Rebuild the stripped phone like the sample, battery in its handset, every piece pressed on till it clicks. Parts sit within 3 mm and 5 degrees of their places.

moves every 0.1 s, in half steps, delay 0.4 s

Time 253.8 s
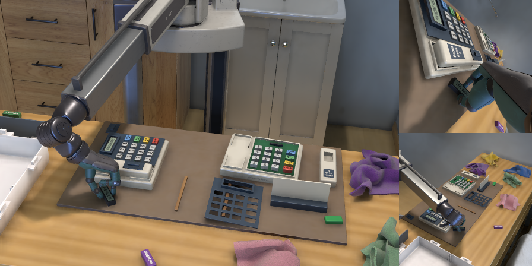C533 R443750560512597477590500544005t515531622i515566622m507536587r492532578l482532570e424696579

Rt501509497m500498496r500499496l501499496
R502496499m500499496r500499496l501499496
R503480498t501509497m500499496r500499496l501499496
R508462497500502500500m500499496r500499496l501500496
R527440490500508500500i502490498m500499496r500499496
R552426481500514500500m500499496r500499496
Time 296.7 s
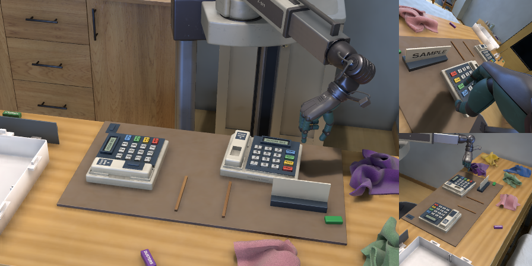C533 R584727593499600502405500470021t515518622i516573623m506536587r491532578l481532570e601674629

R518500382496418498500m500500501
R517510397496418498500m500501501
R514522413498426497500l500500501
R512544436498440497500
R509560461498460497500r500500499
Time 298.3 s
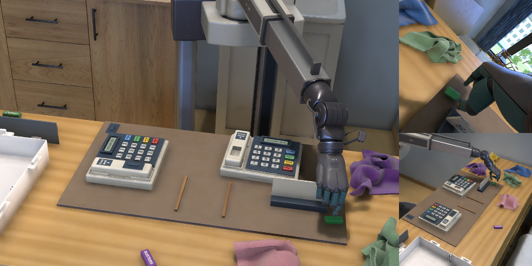C533 R591741540500600500501500400018t515522622i515573623m506537587r491531578l482532570e581687592

R503510501
R506522501500502500500
R507530500
R506532501
R503532501
R500526500t500502500i500497500
R499516498t500505500i500494500
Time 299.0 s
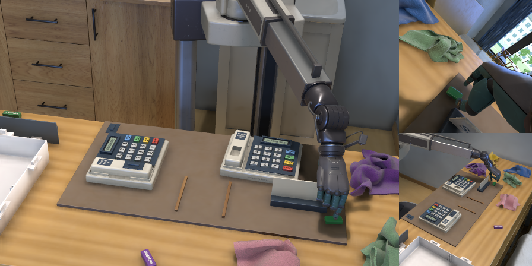C533 R591744540500600500500500400018t515522622i515573623m506537587r491531578l482532570e582689592

R497510499t500505500i500493500
Rt500505500i501493499
Rt500504500i501494499
Rt500504500i501497500
Rt500502499i500501500
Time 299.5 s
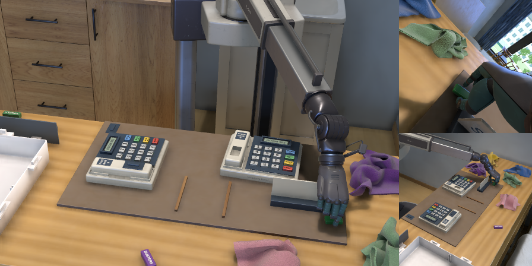C533 R592750540500600500500500400013t515525622i515569623m506537587r491531578l482532570e583695592

Rt500506498i500496500m500499498r500500497l501500499
Rt501510497i501490498m500498496r500499496l502499496
Rt501510497i501489498m500498496r500499496
Rt501512497i502487497m500498496r500499496l502499496
Rm500498496r500499496l502499496
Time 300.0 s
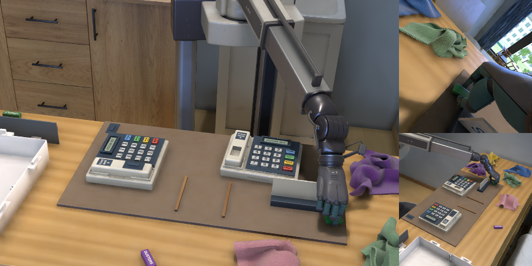C533 R592751540500600500500500400007t515529622i516566623m506537587r491531578l482532570e583695592

Rm500498496r500499496l501499496
R500496500t502513496m501499496r500499496l501499496
R500482500m501499496r500499496l501500497
R497462499t501513496m500499496r500499496l501500497
R488432503500506500500m500499496r500499496
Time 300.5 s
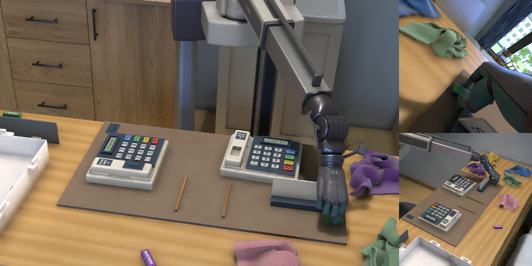C533 R592751540500600500500500400004t515529622i516563622m506534581r492530573l484530564e583695592

R475410506500514500500m500499496r500499496l500501498
R449410516500530500500
R421424529502546499500m500500497r500500497l500501499
R399450543502562499500
R388478554503570501500
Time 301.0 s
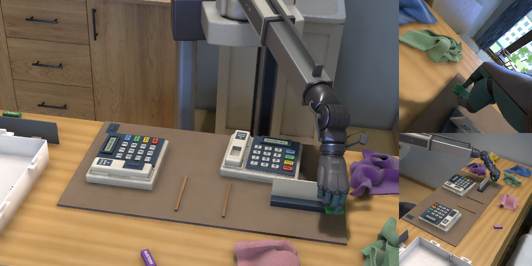C533 R590737541500600500495500400003t515529622i516563622m507532574r492528568l484530558e582684593

R390496565503572501500t502513496m500501498r500501498
R395500573503574501500
R399502583503576498500
R406504590503576498500
R414506597503574501500
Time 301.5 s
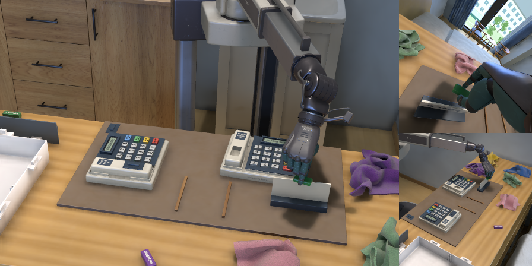C533 R568726551501600501449501414003t515529622i516563622m507532572r492528566l483531557e574674600

R423508603503576501500
R437510602503572498500
R447514600503568498500
R461522584504558500500
R473526566503546501500
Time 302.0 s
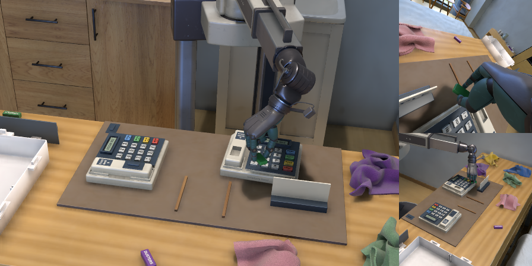C533 R543726575504600500406503466004t515529622i516563622m507533570r492529565l483531557e564673612

R485528540502530499500
R492528521502516499500
R497520507
R498508501
hold
